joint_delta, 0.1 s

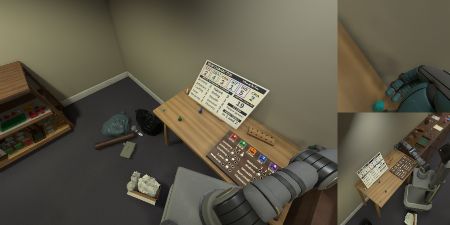R joints 45 73 -23 48 -116 -42 111, 474 -474 787, 0 0 -100, 94 -34 0, 23, tips 13 22 105, 20 57 105, 5 57 105. Torso joints 519. Base. Camera 10 181 1483, 58 19 -80, 31 -95 0

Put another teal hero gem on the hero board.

R502520503487505508497501t500500500i500499500m500500500 B500500500
